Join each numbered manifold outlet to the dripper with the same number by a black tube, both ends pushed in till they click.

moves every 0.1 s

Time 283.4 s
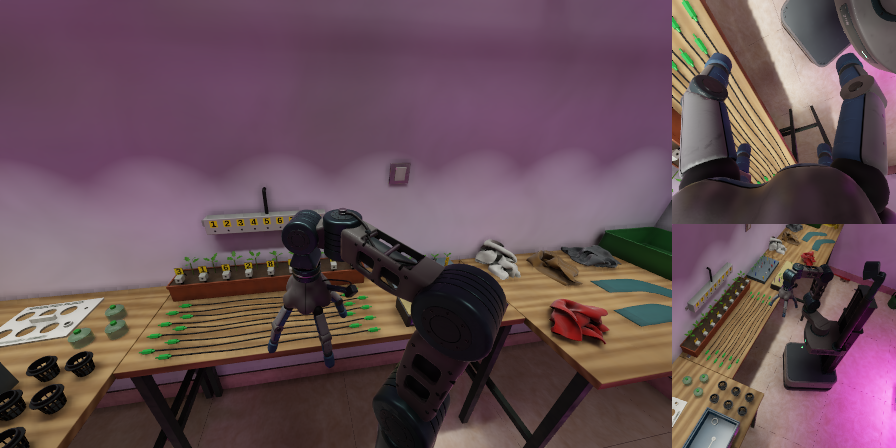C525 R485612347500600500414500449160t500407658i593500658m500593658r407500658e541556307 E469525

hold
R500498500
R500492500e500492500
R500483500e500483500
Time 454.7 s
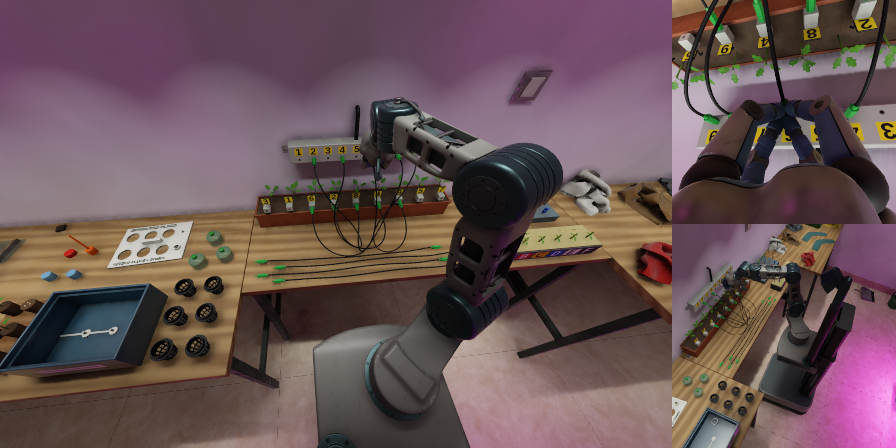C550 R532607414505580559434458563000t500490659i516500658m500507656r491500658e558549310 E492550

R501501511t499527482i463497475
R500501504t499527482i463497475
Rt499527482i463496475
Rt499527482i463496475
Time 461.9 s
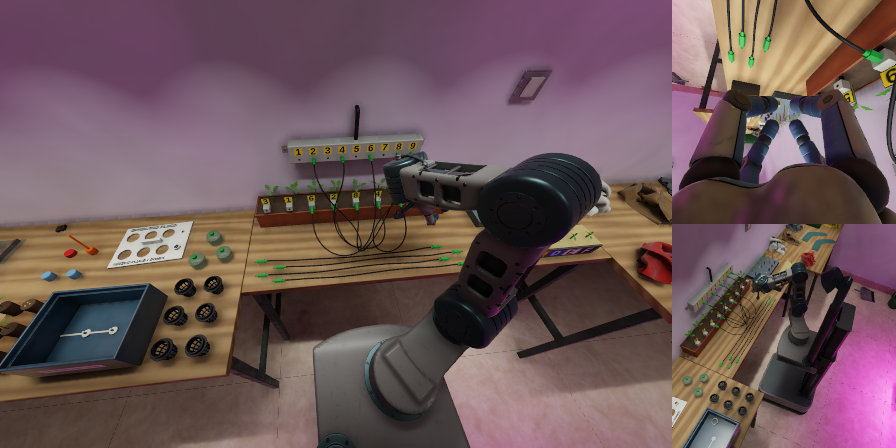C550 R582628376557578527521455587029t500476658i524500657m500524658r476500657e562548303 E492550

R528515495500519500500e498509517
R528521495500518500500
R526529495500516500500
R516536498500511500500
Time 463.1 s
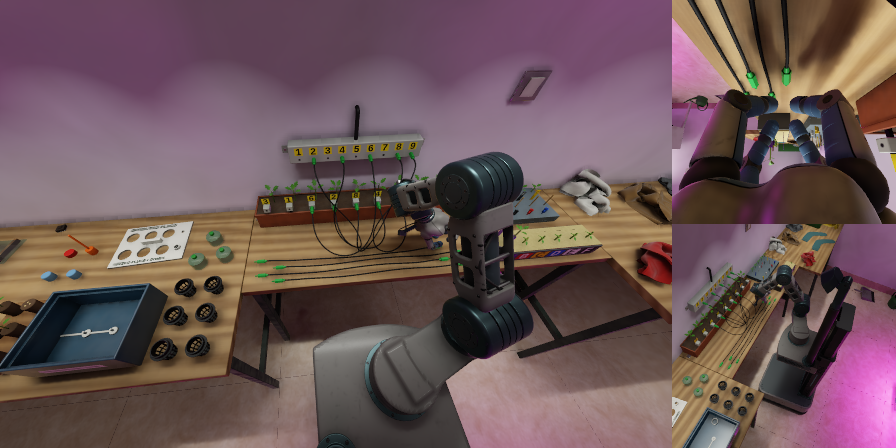C550 R596660372563578506548455576029t500476658i524500657m500524658r476500657e558559323 E492550

hold
hold
R500511502
R500522503
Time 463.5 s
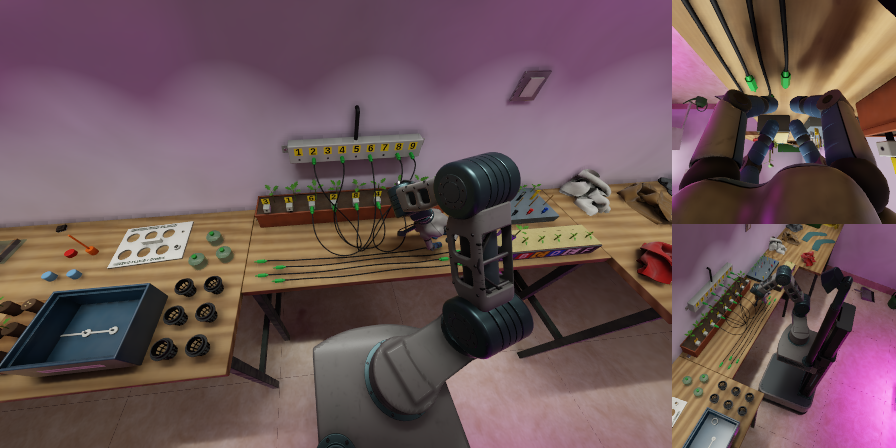C550 R596663373563578506548455576029t500476658i524500657m500524658r476500657e558560324 E492550

R499525503
R499521501
R500515500
R500511500
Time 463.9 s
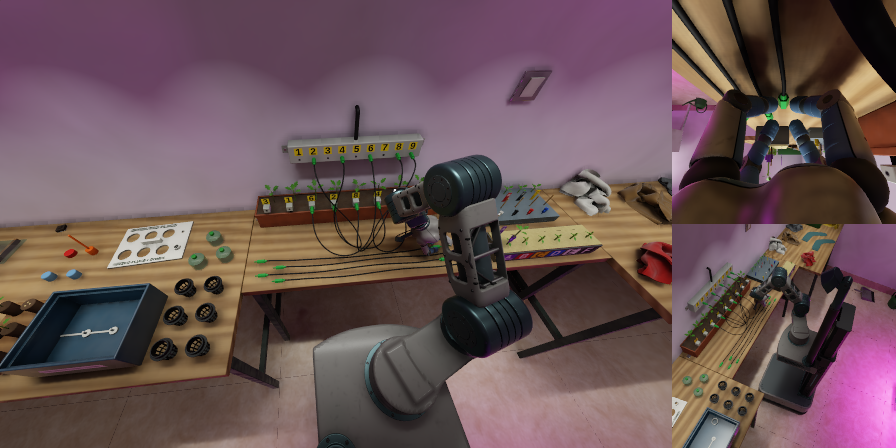C550 R596671373563578506548455576029t500476658i524500657m500524658r476500657e556565330 E492550

hold
hold
hold
hold
Rt500505500i495500500m500494500r505500500
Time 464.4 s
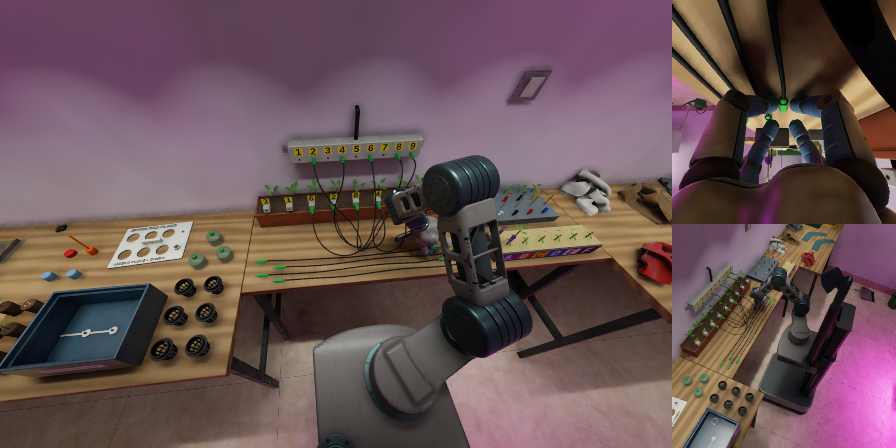C550 R596672374562578506548455576029t500476658i524500657m500524658r476500657e556566330 E492550

hold
Rt500506500i495500500r505500500
R500501500t500506500i495500500m500494500r505500500
Rt500506500i495500500m500494500r505500500
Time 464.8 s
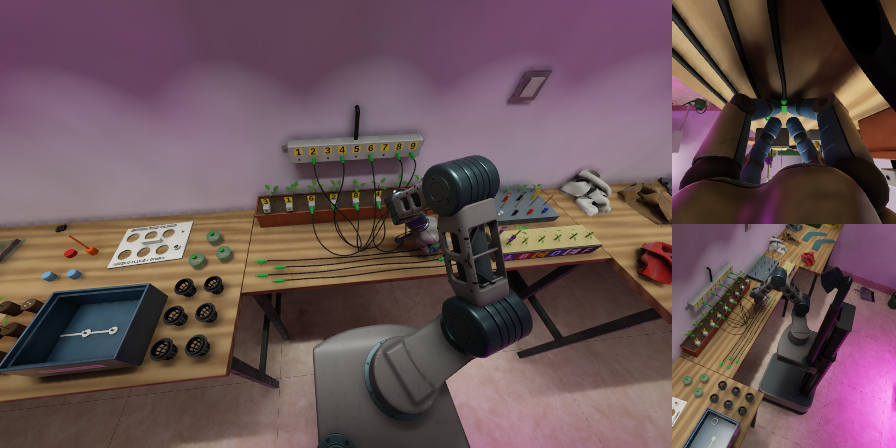C550 R596672373562578506548455576015t500483658i518500658m500517658r482500658e556566330 E492550

R500500500t500506500i495500500m500494500r505500500
Rt500507499i494500500m500494500r505500500
Rt500508499i493500499m500494500r505500500
Rt500508499i492500499m500494500r505500500
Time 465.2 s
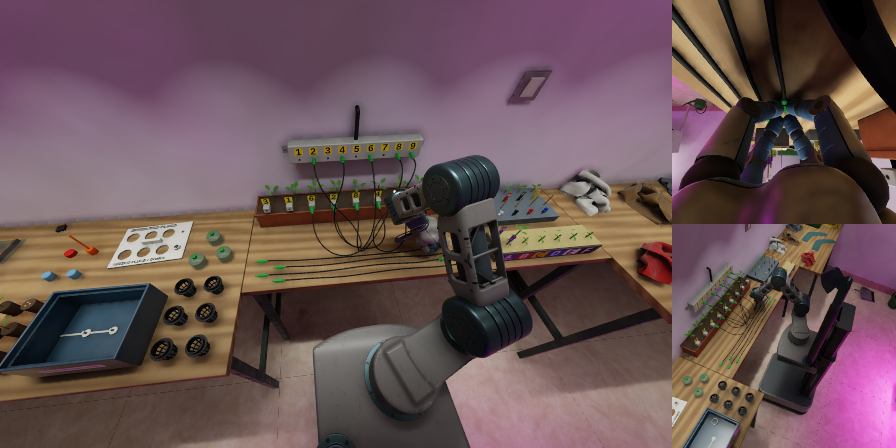C550 R596672374562578506548455576005t500487659i517500660m500511658r487500658e556566330 E492550

Rt500508498i490500498m500494499r506500499
Ri489500498r507500499
Rt500513493i483500491m500486492r513500493
Rt500529482i460500471m500464473r535500474
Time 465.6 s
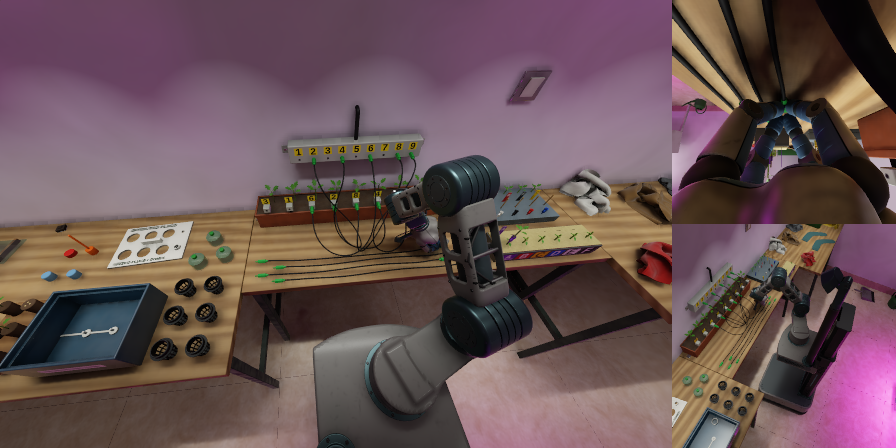C550 R596672374562578507548455576002t500488660i516500661m500509658r489500659e556565330 E492550

Rt500541467i445500446m500450449r550500450
Rt500544461i443500438m500448440r552500441
Rt500544461
hold
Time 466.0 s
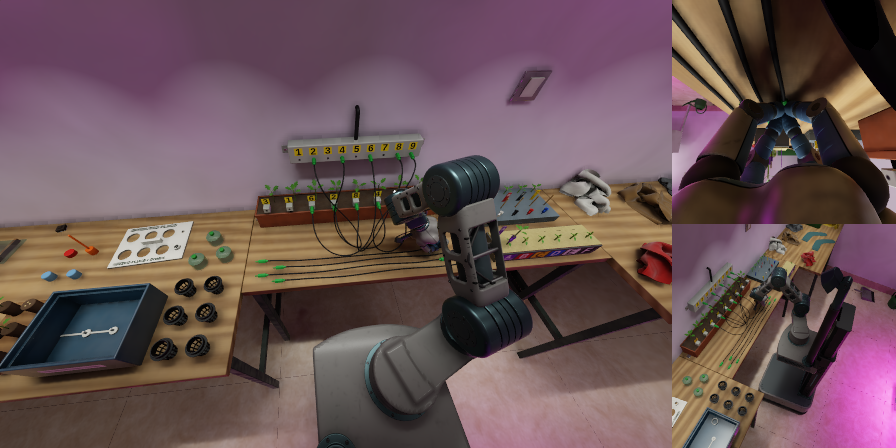C550 R596672373562578506548456576000t500488660i514500660m500505657r491500658e556566330 E492550

Rm500450442
Rt500541467i447500448m500453451r548500451
R501501500t500536473i452500457m500458460r544500460
Rt500532478i457500466m500463469r538500469
Rt500528482i463500473m500469476r533500475
R500501500t500531478i458500467m500464469r538500469
Rt500535474i453500460m500459462r542500462
Rt500538470i450500453m500455455r546500455
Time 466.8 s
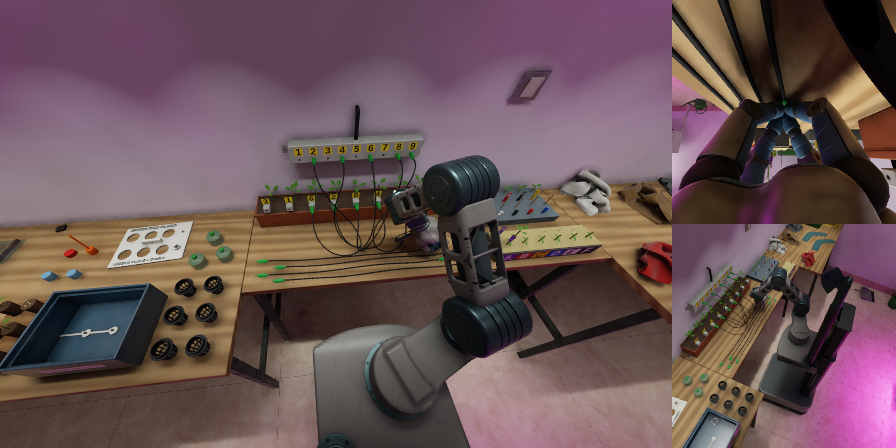C550 R596672374562578506548455576000t500488660i514500660m500506657r490500658e556566331 E492550

Rt500541466i447500446m500452449r549500449
Rt500544462i444500439m500450442r552500442
R500499500
R500490500
R500477500t500542464i445500442m500452446r550500445
R500465501500498500500t500539470i449500452m500456456r546500455e507485480
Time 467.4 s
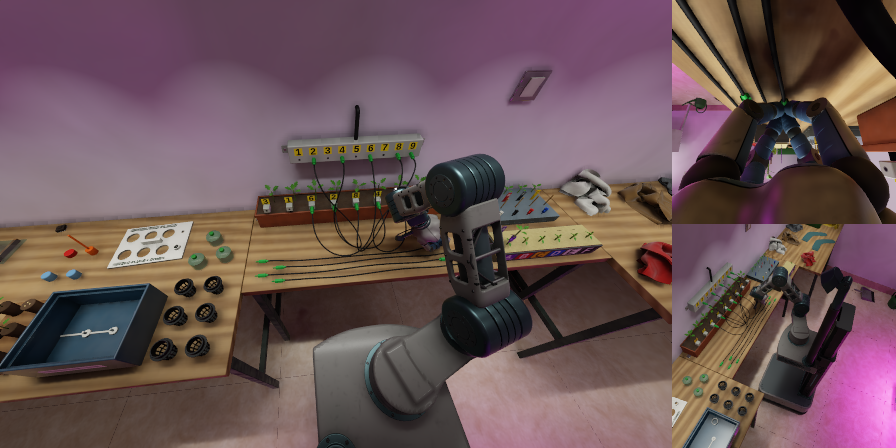C550 R596668373562578507548455576000t500488660i514500660m500505657r490500658e557563328 E492550

R499460501500496500500t500534476i454500462m500461465r541500464e508482474
R498467502500491500500t500529480i460500470m500467473r535500472
R497479504499485499500t500533476i456500463m500462466r540500465
R497488505499482500500t500535474i453500460m500460463r543500462
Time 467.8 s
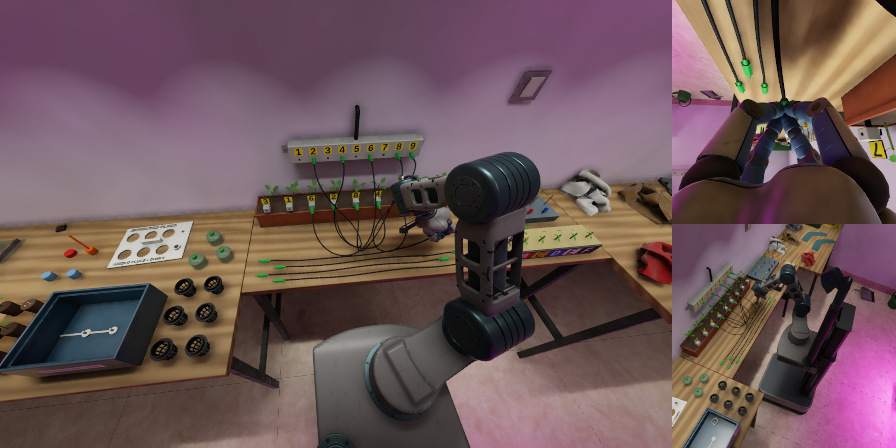C550 R595654375561578515537456582000t500488660i514500660m500505657r490500658e560556317 E492550

R497493504500481500500t500536474i453500459m500459462r543500461
R497495504500481500500t500538471i450500455m500457458r546500457
R496495504499482500500i450500454m500457457r546500456
R496495504499482501500t500539468i448500450m500455453r548500452
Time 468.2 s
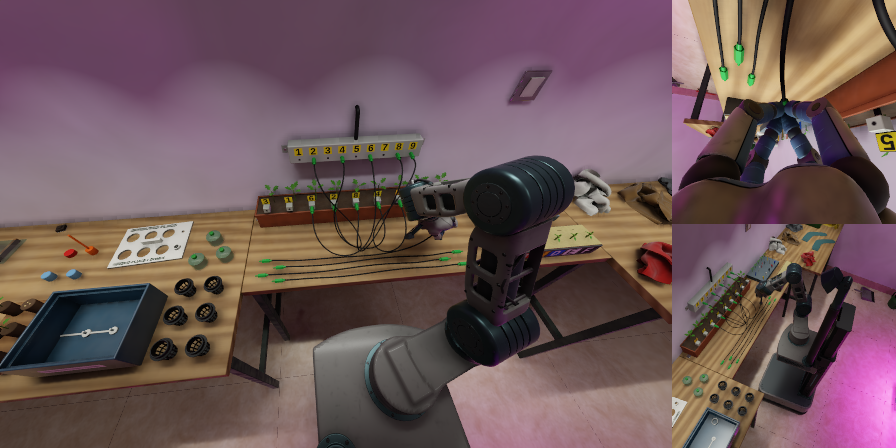C550 R593651377555578530513457589000t500488660i514500660m500505657r490500658e564553309 E492550

R497495504500481501500r548500453
R498495504500481501500
R497495504500482500500t500541466i447500446m500454450r549500449
R497495504500482500500t500544462i444500439m500451443r552500442
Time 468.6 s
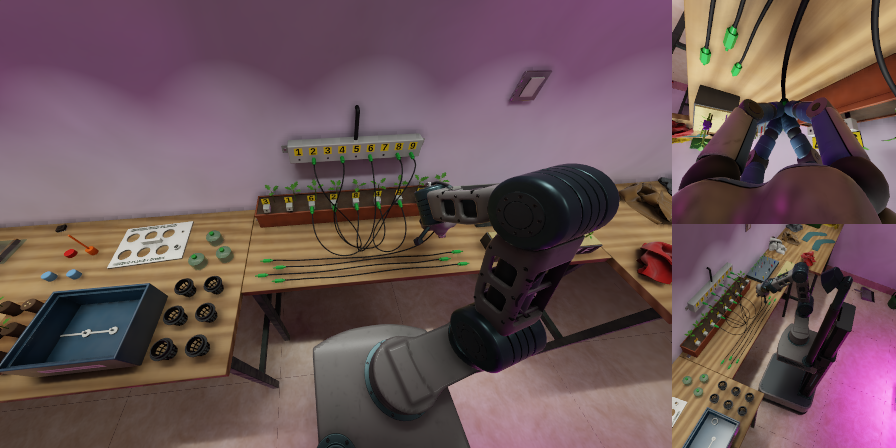C550 R592649379544578544488457589000t500488660i514500660m500505657r490500658e569550301 E492550

R497494505500481501500r552500441
R498495504499481501500
R498495504499481501500m500456448
R497495505499481501500t500542466i447500446m500461456r550500448
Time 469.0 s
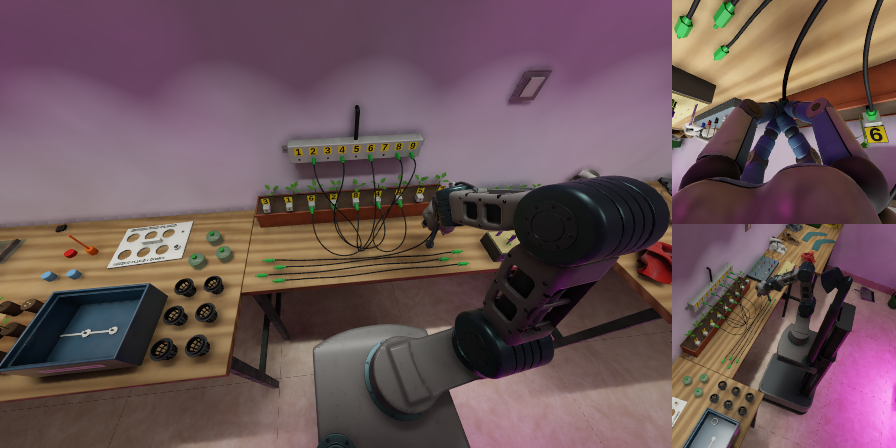C550 R590647381530579553464458583000t500488660i514500659m500498653r489500658e573548294 E492550

R498494505500481501500t500544461i444500438m500458449r553500440
R498494505500482501500
R497494505500482501500
R497495505500481500500i445500439
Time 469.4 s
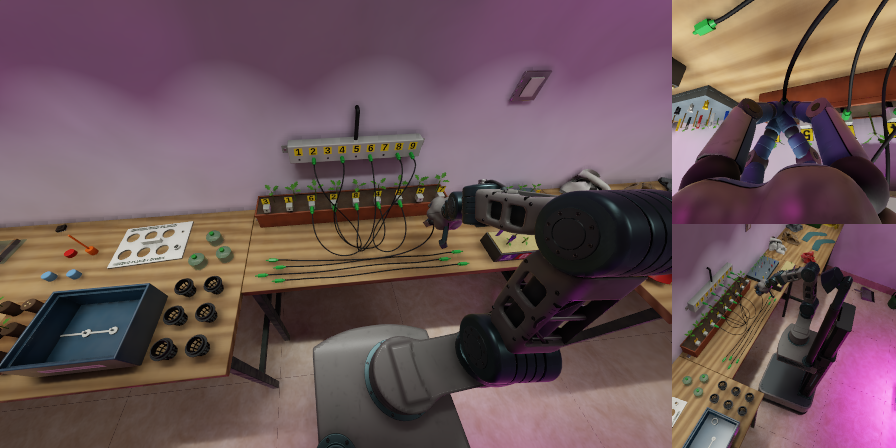C550 R589645384514580559443458571000t500487659i514500659m500498653r489500658e577548289 E492550

R497496507500481500500
R497500515500484501500
R496504524500487501500
R496509530
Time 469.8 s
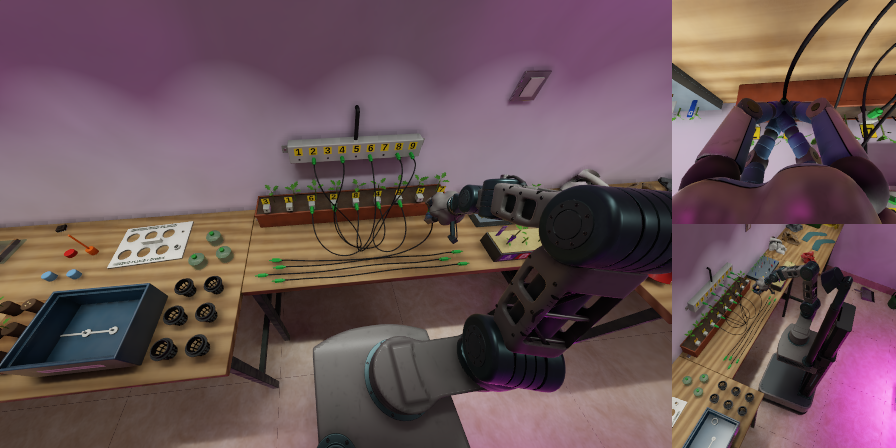C550 R587645390499580560428458555000t500487659i513500659m500498653r489500658e581550293 E492550

R497509531500498500500
R497506526
R498503519
R499501510
